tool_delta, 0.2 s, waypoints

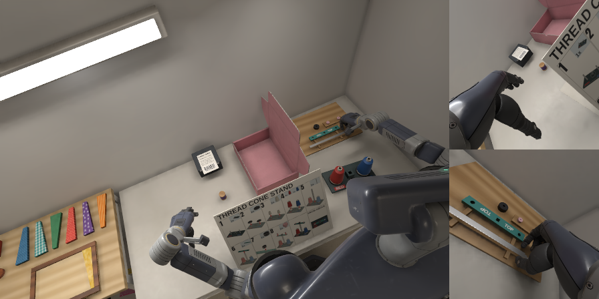R 395 1115 794, -2 100 5, -36 -5 93, 10, tips 15 29 124, 15 65 125, 6 44 74, -10 40 66, -21 39 59. L -280 933 294, 0 100 0, -1 0 -100, 96, tips 15 12 123, 21 -106 124, 4 -106 125, -13 -107 122, -28 -104 102. Base. Camera 1151, -15 82 55, 98 18 0

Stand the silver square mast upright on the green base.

R500499506500500501491t500506500i501493500m500500500r500500499l500500500 L499501500500500498500 B500500500
